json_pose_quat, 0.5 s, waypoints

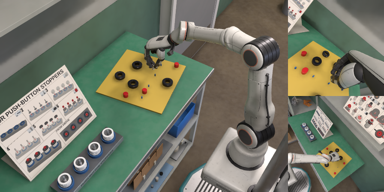R 655 -152 107, 5 0 -100, 100 6 5, 3, tips 21 55 177, 34 79 178, 9 79 179, -14 58 87, -30 57 79. Base. Camera 15 884 1201, 38 -56 -74, -83 -56 0
{"arm": {"position": [0.655, -0.152, 0.107], "rotation": [0.017, 0.684, 0.729, 0.016], "gripper": 0.003, "thumb": [0.021, 0.055, 0.177], "index": [0.034, 0.079, 0.178], "middle": [0.009, 0.079, 0.179], "ring": [-0.014, 0.058, 0.087], "little": [-0.030, 0.057, 0.079]}, "base": [0.000, 0.000, 0.000]}

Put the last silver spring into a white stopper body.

{"arm": {"position": [0.641, -0.039, 0.140], "rotation": [0.014, 0.685, 0.728, 0.015], "gripper": 0.000, "thumb": [0.022, 0.062, 0.175], "index": [0.034, 0.076, 0.177], "middle": [0.008, 0.075, 0.177]}}
